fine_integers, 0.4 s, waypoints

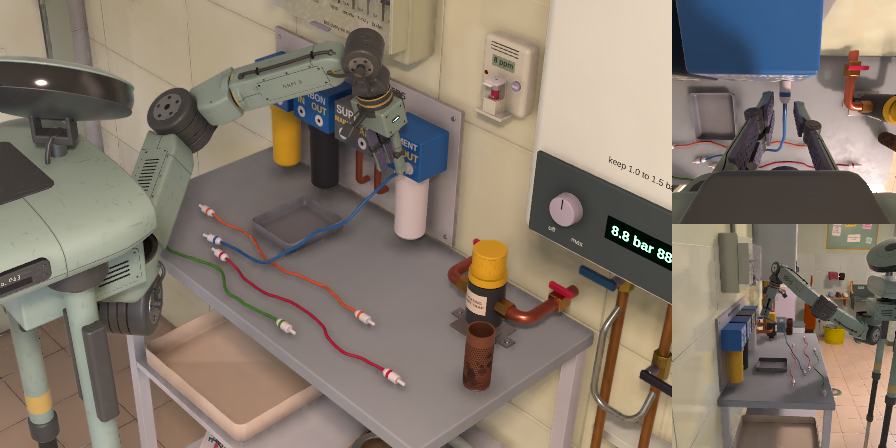R 777 -38 230, 31 1 -95, 5 -100 1, 25. Base. Camera -373 -1306 1190, 53 66 -54, 78 -62 0
77740,-3751,23043,30998,773,4978,2513,0,0,0

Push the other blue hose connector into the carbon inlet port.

74020,284,23775,30498,4254,5217,5567,17,-1,0
